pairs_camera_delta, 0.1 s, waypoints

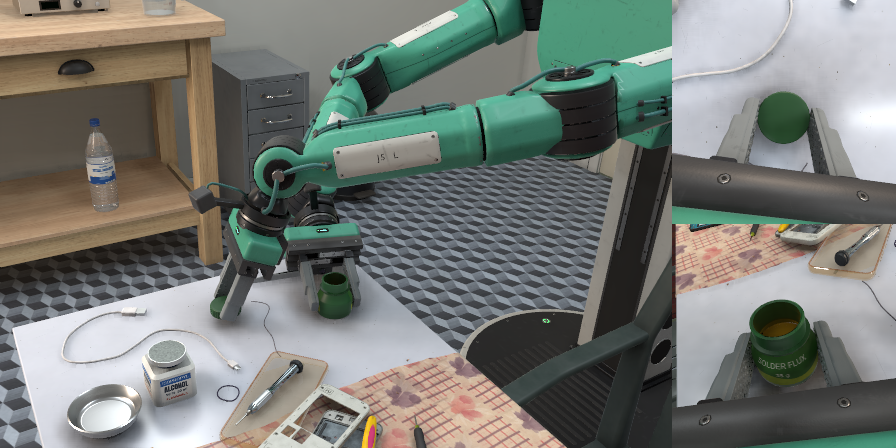R -2 105 988, 19 74 -64, -98 7 -21, 49. L -150 106 965, -40 86 31, -30 -44 84, 41. Camera 564, 2 -89 -45

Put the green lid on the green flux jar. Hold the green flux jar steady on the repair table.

R: position x=+0 y=+0 z=+0 rotation rx=+0.1 ry=-0.1 rz=-0.1 grip=-10 | L: position x=+23 y=-27 z=-9 rotation rx=+0.3 ry=+0.1 rz=+0.0 grip=-10
